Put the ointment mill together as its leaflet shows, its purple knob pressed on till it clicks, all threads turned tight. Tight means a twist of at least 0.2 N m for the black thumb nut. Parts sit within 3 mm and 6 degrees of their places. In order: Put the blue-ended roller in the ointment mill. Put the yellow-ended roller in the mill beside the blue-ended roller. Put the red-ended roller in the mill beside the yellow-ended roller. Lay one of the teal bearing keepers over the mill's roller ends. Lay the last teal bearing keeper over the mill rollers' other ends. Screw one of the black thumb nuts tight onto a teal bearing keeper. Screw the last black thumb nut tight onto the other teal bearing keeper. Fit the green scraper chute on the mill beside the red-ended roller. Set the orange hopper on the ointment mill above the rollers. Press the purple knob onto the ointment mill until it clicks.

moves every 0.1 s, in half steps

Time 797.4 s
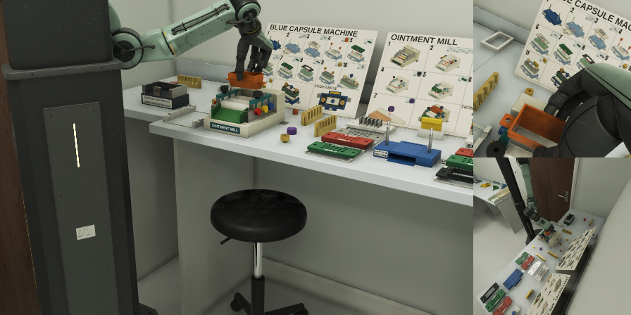C520 R509592684479596517559499581045t520524649i530587650m508587649r486551567e426565636

R505516491
hold
hold
hold
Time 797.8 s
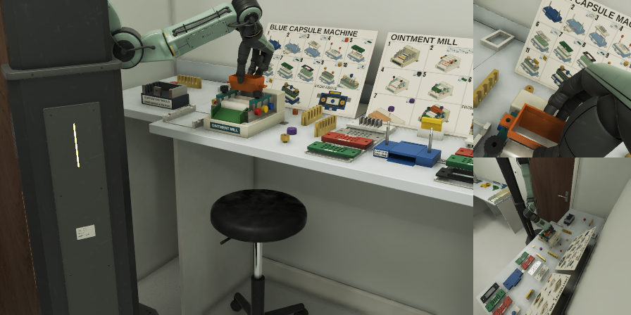C520 R510594683479596517558499581045t520524649i530587650m508587649r486551567e426564636

R499512502499500502500
R501522503499498504500
R502522501499498504500
R500518500
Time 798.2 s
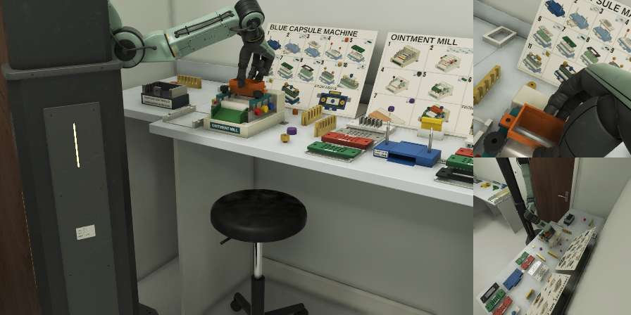C520 R510598683476596516557501582045t520524649i530587650m508587649r486551567e427564636

R498518499
R498516499
R500510500
hold
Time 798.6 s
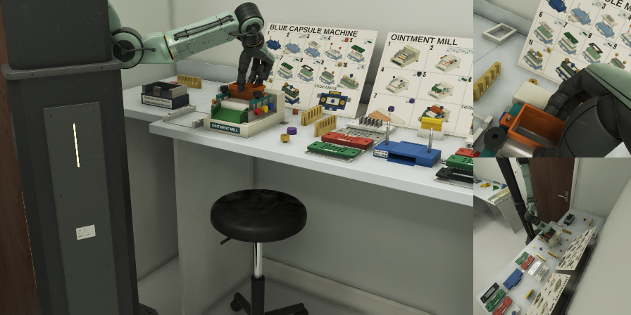C520 R510601683476596516557501582045t520524649i530587650m508587649r486551567e426564636

hold
Rt501515498i499492499m500493499
R500498500500498500500t500505500i500497500m500498500
Rt500499500i500501500m500501500
hold
R501498498500498500500i500501500
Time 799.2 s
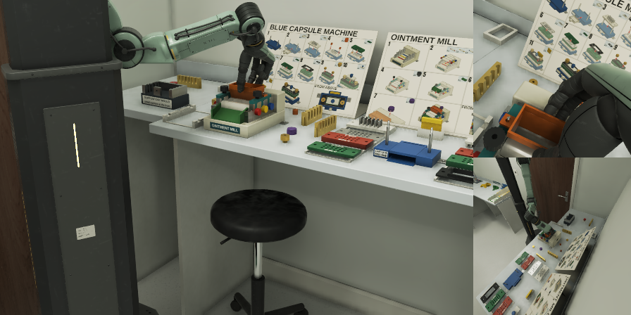C520 R510601683476596516557501582048t520521649i530589650m508589650r486551567e427564636

R501494498t500500499i500501500m500501500
R506476496500502500500t500497500i500503500m500503500
R514460491500506500500t500493500i500507500m500507500r500499504
R539462470495512496500t500494500r500499506
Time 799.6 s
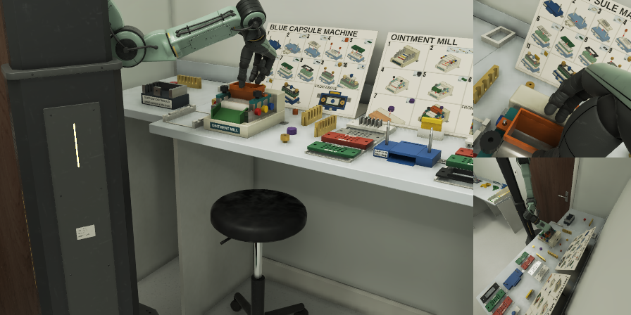C520 R511596682477596516558500582055t520518649i530592650m508592650r486551568e428563636

R564472450491520490500t500497500r500499506
R579484438485536483500i500501500r500499506
R582498437483550478500t500501500r500499506
R579520440482560480500r500499505
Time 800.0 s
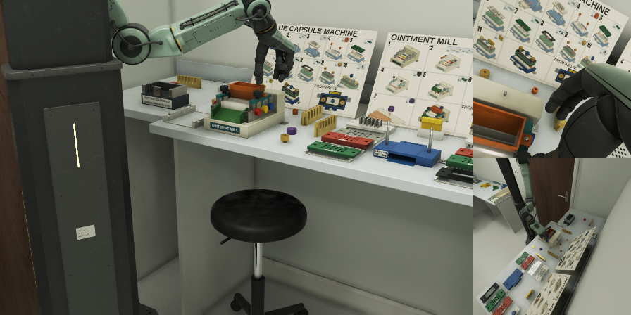C520 R528593669490599511577501564062t519516649i531596650m508596650r487549577e431561634

R573544445482562486500r500499503
R554570459484556492500
R537584476487546495500
R518578488491530496500
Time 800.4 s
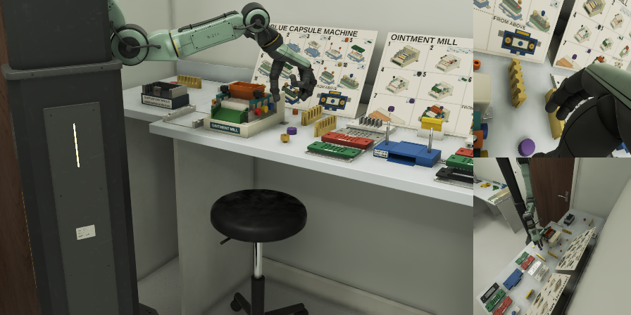C520 R541606660498600502596501528061t519516649i531596650m508596650r487548580e430562636

R504556495495516496500
R498532499
hold
hold
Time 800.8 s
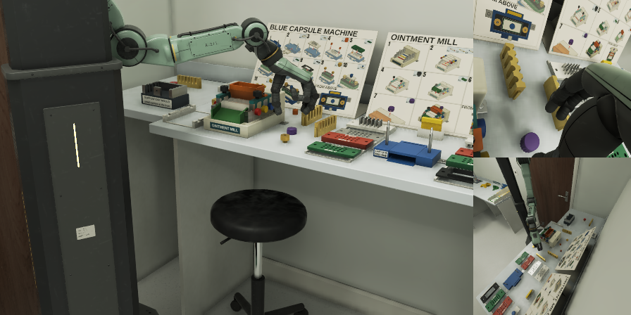C520 R542614659500600500598500521061t519516649i531596650m508596650r487548580e428563637

Rt500502500i500498500m500498500
R500504500t500505500i500495500m500495500
R498518499t500509500i500492500m500492500
R498532499t500504500i500495500m500495500
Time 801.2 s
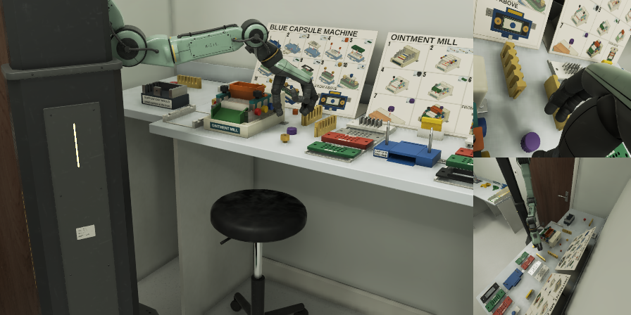C520 R542616659500600500598500521051t520521649i531591650m508591650r487548580e428563637

R501542498t500503500i500495500m500495500
R501546498t500503500i500496500m500496500
R500544500
R500534500t500501500m500499500
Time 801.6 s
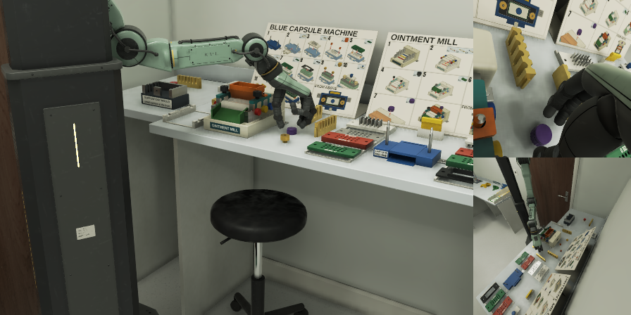C520 R542625659499600500598501521041t520525649i530585650m508586650r487548580e428563637

R500518500t500507499i500496499m500496499r500500498
Rt500502500i501500500m501500500r500500501
R498500499t500505499i500498499m500498499r500500499
Rt500498500i500502500m500502500r500500501
Rt500499500i500499500m500499500
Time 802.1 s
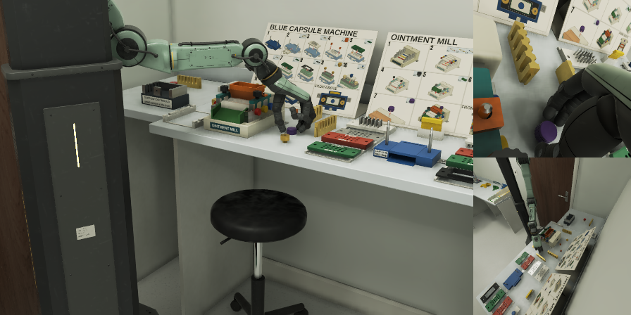C520 R542628659500600500598500521036t520529648i531584649m508584649r487548579e428563636

Rt500502501i500497501m500497501
hold
Rt500504500i500495500m500496500
Rt500505500i500494500m500495500
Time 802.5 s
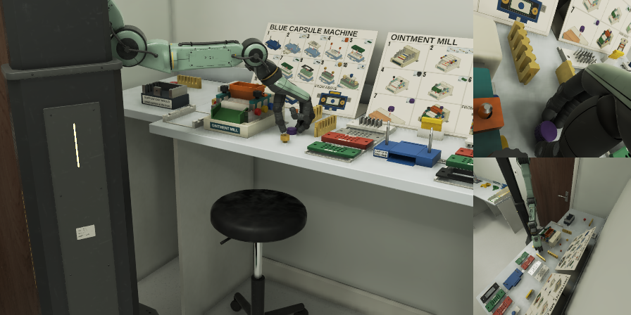C520 R542628659500600500598500521029t520532649i531579650m508580650r487548580e428563636

Ri500494500m500495500
Rt500504500i500494500m500495500
Rt500499500i500499500m500495500
Rt500501500i500498500m500499500
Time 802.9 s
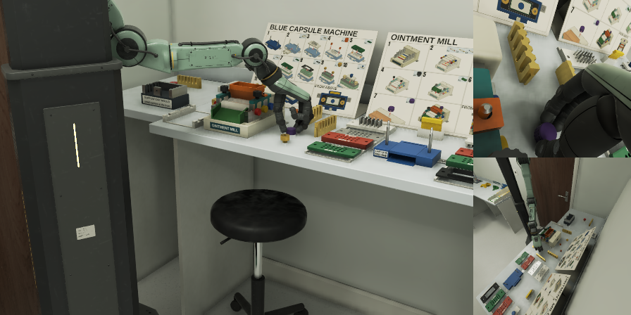C520 R542628659500600500598500521023t520533649i531575651m508575650r487548580e428563636

Rt501511497i499494498m500497498r500500498
Rt501520495i498490497m500494497r500500496
Rm499493497
Rt502519495i498490497m499492497r500500496
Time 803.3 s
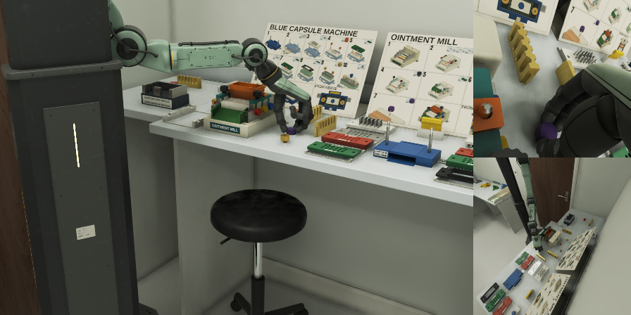C520 R542628659500600500598500521020t519535649i531574650m508574649r487548576e428563636

Rr500500497
Rr500500497
Ri499490497r500501497
hold
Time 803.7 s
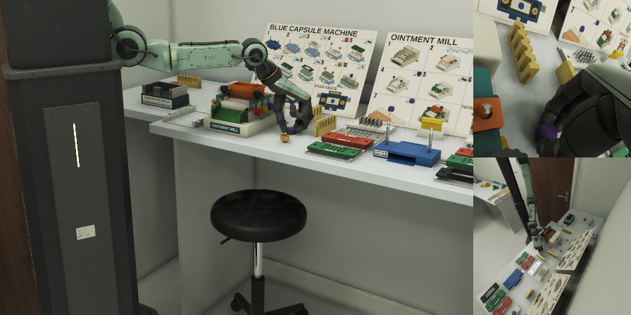C520 R542628659500600500598500521020t519535649i531574650m508574649r487549572e428563636

R500496500r500501497
R500478500
R500454500r500501497
R499428504499498497500
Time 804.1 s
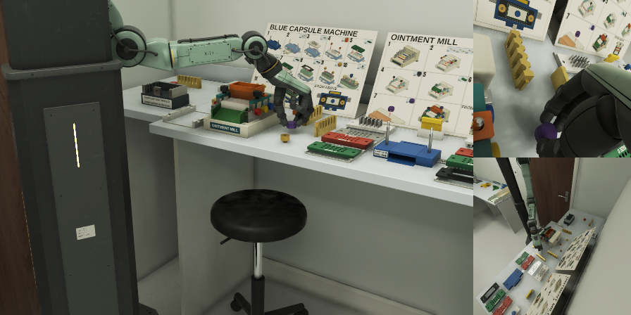C520 R542621659500600500598500521020t519535649i531574650m508574649r487550568e428563636

R494410510500496494500t502519494i498490497r500502498
R482402523502492488500t503522493i498488496m500491496
R472404539504488484500t503524492i498487496m500490496
R461420562503484486500t503525491i497486495m500489495
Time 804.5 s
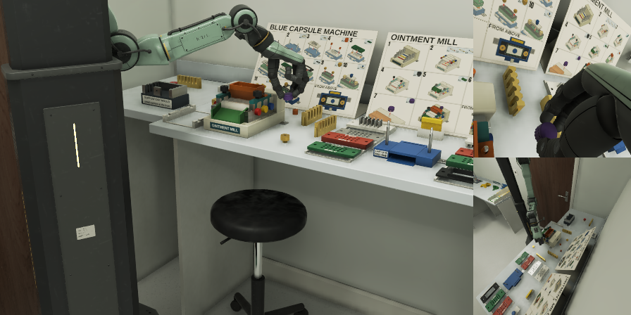C520 R538600665510599502596490527019t519536648i532574650m508574649r486552567e423566637

R454444581501482492500
R449470594499480504500
R449490598496482516500
R451502595495484519500
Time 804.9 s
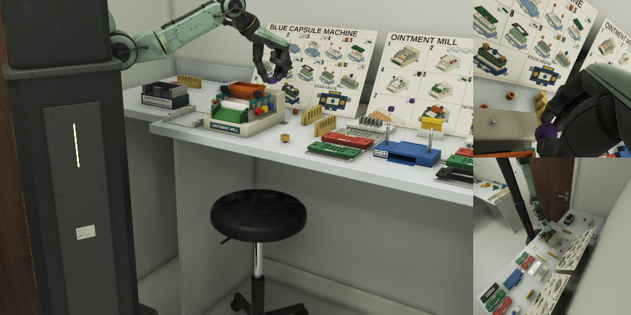C520 R528594683508600501592493539019t519536648i531574650m508574649r486552567e420567643

R454508587496488516500
R464514565498492510500
R475516544500496506500
R487512523t503522493i498488496m499491496
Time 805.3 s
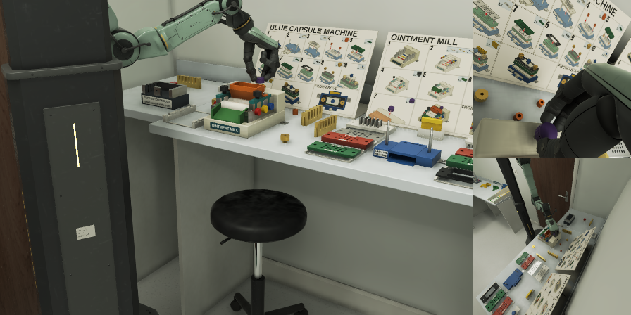C520 R519598698499600499589502545019t519536648i531574650m508574649r486552567e420566648

Rt502517495i499490496m500493497
hold
Ri499490497
hold
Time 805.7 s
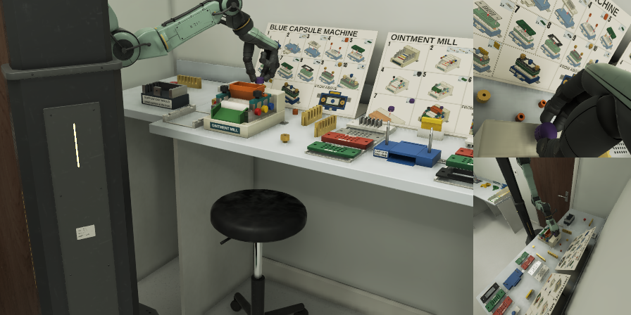C520 R519598698499600499589502545020t519536648i532574650m508575649r486552567e420566648

R501504498
R503510499
R501516498
R500516500
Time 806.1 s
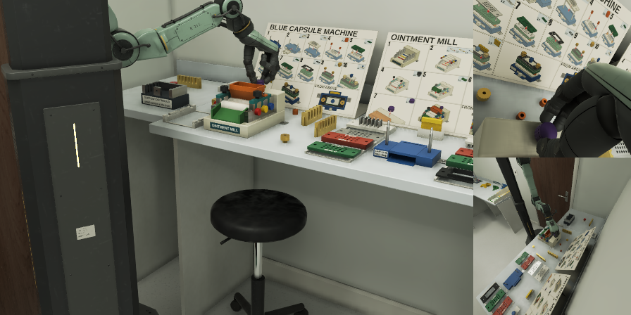C520 R520600698498600499589502545020t519536648i532574650m508575649r486552567e420566648

R500516500
R500512500
R498508499
hold
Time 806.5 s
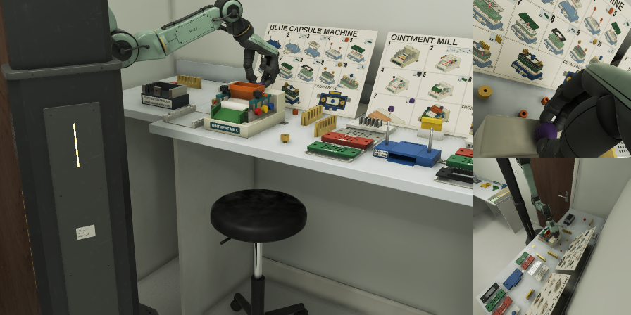C520 R520602698499600500589501545020t519536648i532574650m508575649r486552567e419567648

hold
R500502500t504526491i497485495m499488495r500500501
R500506500t505532488i496482494m499485494
R500510500t505535486i496481493m499484493
R500514500t506539484i496479492m499483492
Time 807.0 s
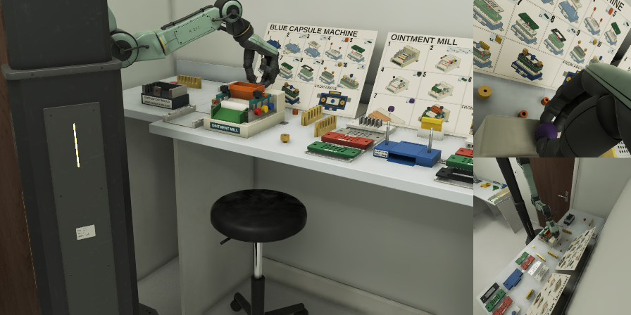C520 R520603698499600500589501545019t520536648i531573650m508574649r486552568e419567648

R500520500t506543481i496477491m499481491r500500499
R498526499t507545479i496476490m498480491
R498530499
R500532500t506545479m499480490
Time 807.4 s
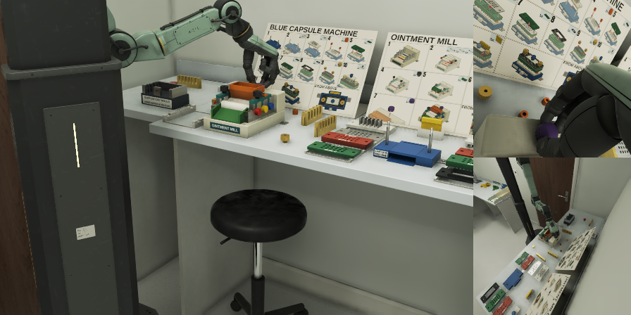C520 R519603698500600500589500545018t520536648i530573650m506573649r486552567e419567648

R501534498
R501536498
hold
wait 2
R500526500
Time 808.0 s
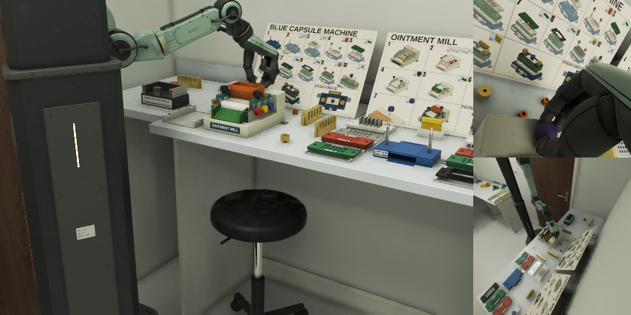C520 R520603698500600500589500545018t520536648i531573650m509573649r486552567e419566648

R500514500
R500506500
R500500500
R498498499
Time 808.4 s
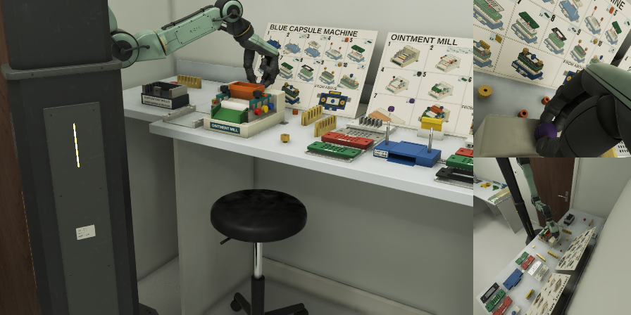C520 R520603698499600499589502545018t520536648i531573650m509574649r486552567e419567648

hold
R500498500t504539483i497480492m498482491
Rt503532488i497483494m498486494
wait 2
R500498500500498500500t502517495i499491497m500493497
R501496498t501500500i501500500m501500500
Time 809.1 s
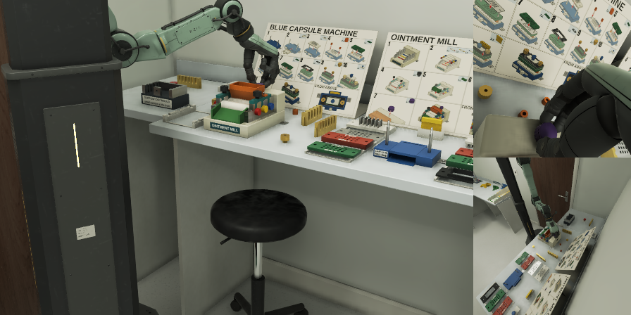C520 R520603698499600499589501545019t520536648i531573650m508574649r486552567e419567648

hold
R498496499500498500500t499500500i500501500m500501500
R498496499t499500500
R498492499i499501499m500501499
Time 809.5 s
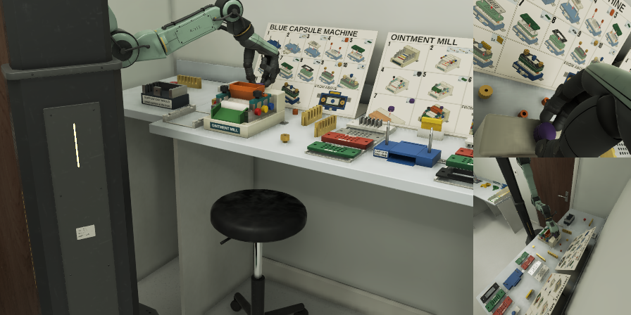C520 R520602698499600499589502546024t520533649i532576651m508576650r486552567e419566648

R498474499t500496499i499504499m500504499r500500501
R493456497500502500500t500494499i499509499m500509499r500498505
R465448484502504494500t500492500i499511500m500511501r500499506
R437448469504502491500t500491500i500511500m500511501r500499506
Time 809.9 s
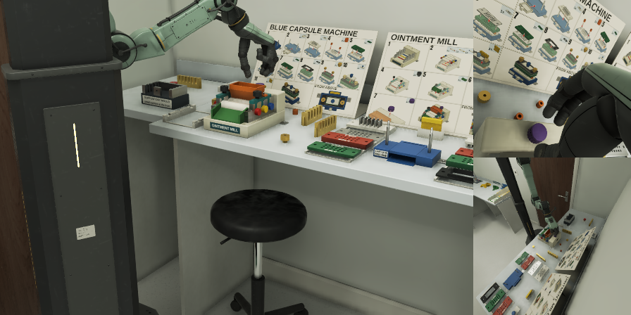C520 R517594697501600500589499545038t520528648i531584650m508585649r487550571e417567647

R419454460507500488500t500490501i500510501m500510501r500499506
R415458459509500482500t500491500i500508500m500508500r500498505
R411464457510500480500r500498504
R408466456509500482500r500499503
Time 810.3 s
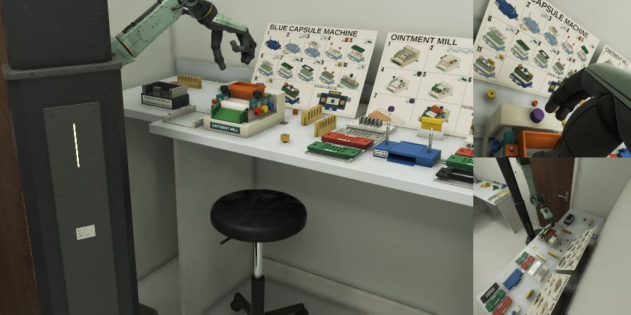C520 R499584688514599507588484544059t520517649i531595650m509595650r487548578e398575639

R411466457508500486500
R430472464504500489500
R452482475502500494500
R476494489
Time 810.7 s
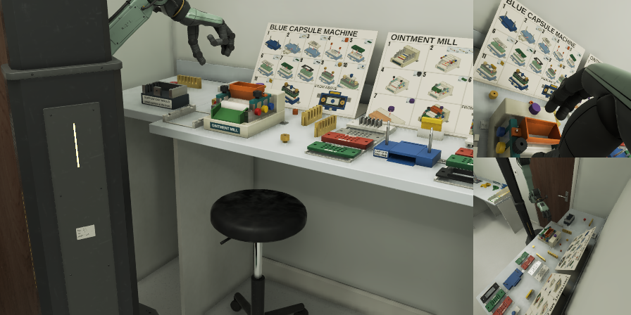C520 R483577680523597511586474543060t520517648i531596650m509596650r487548580e380578631

hold
hold
hold
hold
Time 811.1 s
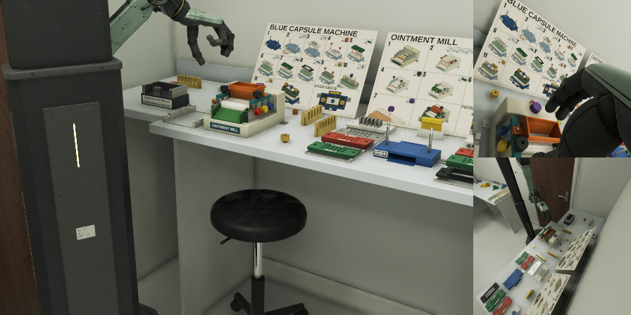C520 R483578681523597511587475543060t520517648i531596650m509596650r487548580e380578631

hold
hold
hold
hold
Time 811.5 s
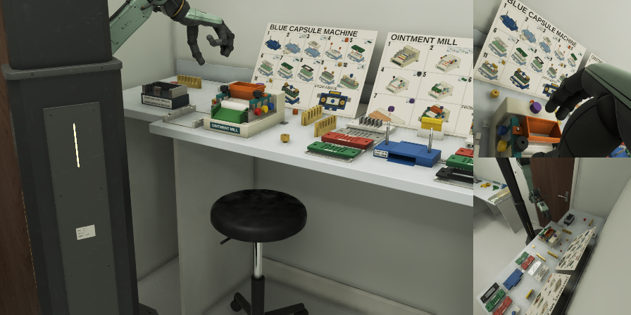C520 R483578681523597511587475543060t520517648i531596650m509596650r487548580e380578631

hold
hold
hold
hold
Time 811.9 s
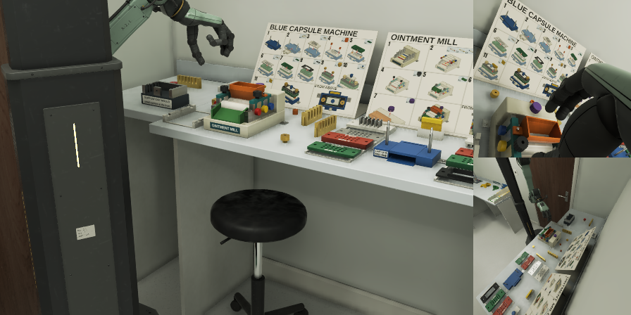C520 R483578680523597511587475543060t520517648i531596650m509596650r487548580e380578631

hold
hold
hold
hold
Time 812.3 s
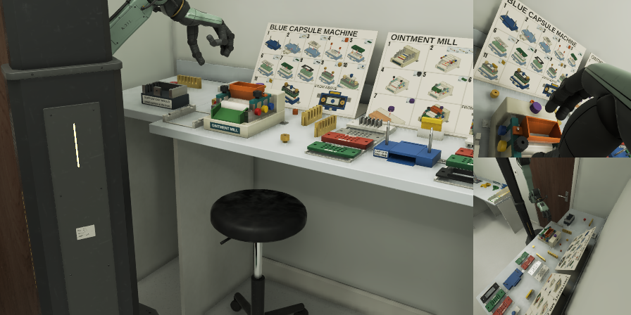C520 R483578681523597511587475543060t520517648i531596650m509596650r487548580e380578631

done
